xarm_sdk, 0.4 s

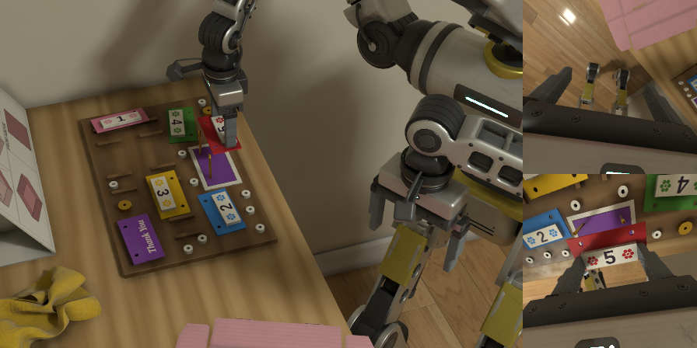R 235 -449 101, -1 1 -100, -53 -85 0, 79. L 401 49 268, 0 0 -100, 0 -100 0, 110. Base. Camera 1176 400 1159, -57 -46 -68, -63 77 1
right.set_servo_cartesian([235.0, -448.7, 100.5, -179.8, 0.4, -32.2])
right.set_gripper_position(613)
left.set_servo_cartesian([400.6, 49.3, 268.2, 180.0, 0.0, 0.1])
left.set_gripper_position(850)
base.move(0.0, 0.0, 0.0)

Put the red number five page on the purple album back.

right.set_servo_cartesian([248.7, -449.8, 97.9, -179.9, 0.4, -32.1])
right.set_gripper_position(580)
